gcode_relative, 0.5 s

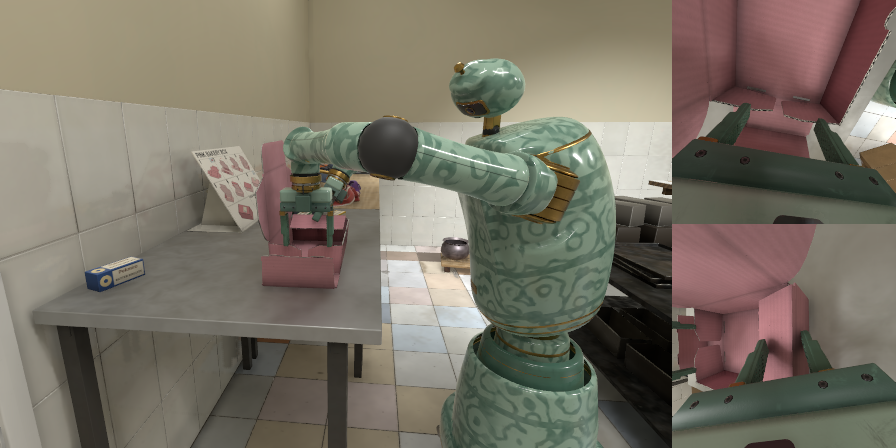R 598 -110 878, 42 43 -80, 20 -90 -38, 46. L 579 134 884, -1 0 -100, -100 0 1, 90. Base. Camera 429 941 1131, 10 -96 -25, -99 -10 0

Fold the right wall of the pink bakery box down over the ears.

T1 G91 G1 X1.8 Y3.7 Z-4.6 A-9.2 B-0.5 C-4.5 S46.0
T2 G91 G1 X0.4 Y-0.2 Z-0.4 A-0.1 B-0.2 C0.1 S90.2
